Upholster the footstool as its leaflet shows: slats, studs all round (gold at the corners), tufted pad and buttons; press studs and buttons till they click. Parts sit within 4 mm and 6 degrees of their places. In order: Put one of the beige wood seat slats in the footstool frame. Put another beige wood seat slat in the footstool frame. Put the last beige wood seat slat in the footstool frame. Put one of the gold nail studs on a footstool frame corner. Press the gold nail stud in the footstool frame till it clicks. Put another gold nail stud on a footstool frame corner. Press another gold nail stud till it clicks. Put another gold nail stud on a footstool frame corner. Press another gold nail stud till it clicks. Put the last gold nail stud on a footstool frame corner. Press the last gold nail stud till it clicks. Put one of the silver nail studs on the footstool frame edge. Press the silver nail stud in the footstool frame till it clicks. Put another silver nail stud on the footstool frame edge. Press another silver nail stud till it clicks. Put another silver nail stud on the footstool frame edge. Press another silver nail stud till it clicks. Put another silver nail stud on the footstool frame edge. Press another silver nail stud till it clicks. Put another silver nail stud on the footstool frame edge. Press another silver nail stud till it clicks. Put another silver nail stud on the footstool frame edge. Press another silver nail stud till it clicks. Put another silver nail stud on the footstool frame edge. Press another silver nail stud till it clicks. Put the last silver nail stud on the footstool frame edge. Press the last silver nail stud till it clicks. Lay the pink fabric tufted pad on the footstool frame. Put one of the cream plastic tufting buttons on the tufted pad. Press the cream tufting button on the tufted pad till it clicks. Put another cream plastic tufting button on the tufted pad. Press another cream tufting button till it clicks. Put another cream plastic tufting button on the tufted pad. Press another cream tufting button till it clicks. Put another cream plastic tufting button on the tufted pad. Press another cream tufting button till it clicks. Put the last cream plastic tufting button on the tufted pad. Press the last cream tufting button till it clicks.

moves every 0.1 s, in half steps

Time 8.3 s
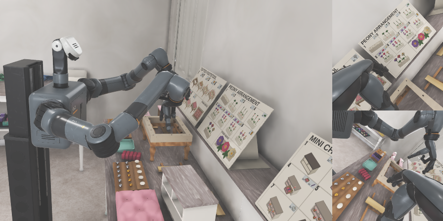C518 R510612555501600502482498598096t517487622i529606623m506607625r487540567e457603479 L522600623501600500400501504096t517513622i529394623m506393625r487460567e452602685

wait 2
R500500500
hold
Rt500501500i500499500m500499500 Lt500499500i500501500m500501500
R502506504t500506502i499494501m500493500 L496504509501504502500t500494502i499506501m500507500
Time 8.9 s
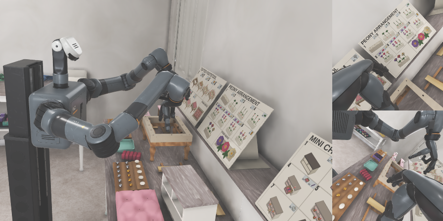C518 R510612555500600502482498598096t517487622i529605624m506607625r487540567e457603479 L522600623500600500400500504096t517513622i529395624m506394625r487460567e452602685

R505518509t500512502i499489501m500488500 L493510524502510504500t500488502i499511501m500512500
R509534518t500514502i499486501m500488500 L489518544503518505500t500486502i499514501m500512500
R514548527t500511500i499488500m500488500 L484524563503526510500t500489500i499512500m500512500
R518560534t500509499i499488500m500488500 L481530576504532512500t500491499i499511500m500512500
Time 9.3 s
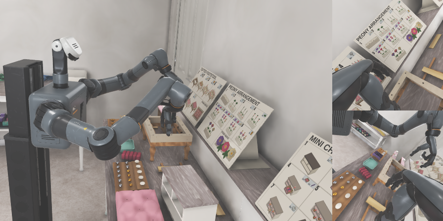C518 R512621559499600502482498598071t517503624i527589625m506591625r487540567e459606481 L519605634495600503402495520071t517497624i527411625m506409625r487460567e445604691

R521568539t500508499i499489500m500488500 L480532581506534511500t500492499i499511500m500512500
R522572538t500511500i500495500m500489500 L480534581507534512500t500488500i499510500m500512500
R522574538t500505500i500495500m500495500 L480534581507534512500t500495500i500505500m500505500
R522572538t500504500m500496500 L480534581507534512500t500496500i500503500m500504500
